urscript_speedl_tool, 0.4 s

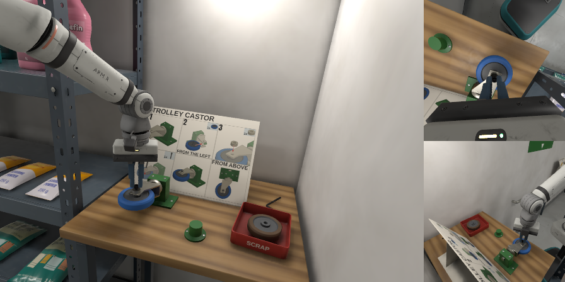R -177 354 624, 0 100 0, -98 0 -21, 10. Base. Camera 469, 3 32 95, 100 -10 0

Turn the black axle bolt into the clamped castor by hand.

speedl(in_tool([0.000, 0.000, 0.000, 0.00, 0.00, 0.00]), a=5)
rq_move(199)
set_base([0.000, 0.000, 0.000])
